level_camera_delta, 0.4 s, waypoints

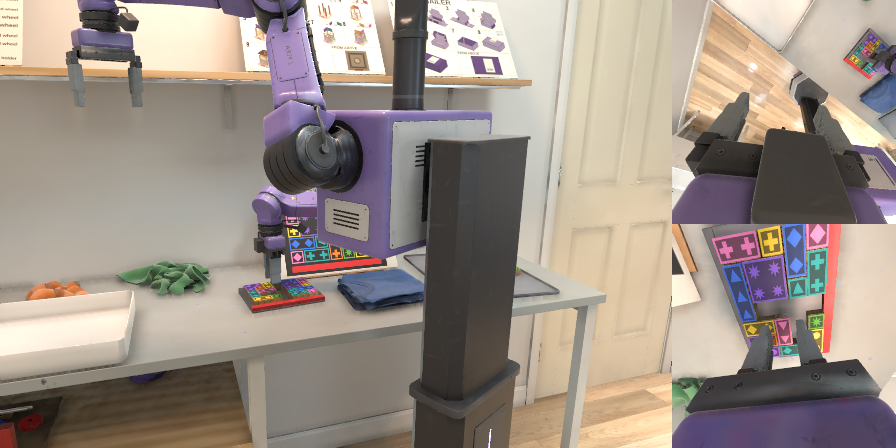R -175 459 1288, 1 100 1, 45 1 -89, 34. L -430 -12 947, 0 100 0, 72 0 69, 94. Base. Camera 526, 0 23 97, 100 0 0

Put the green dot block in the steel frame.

R652478544499460500500 L501500501500500500500 B500500500
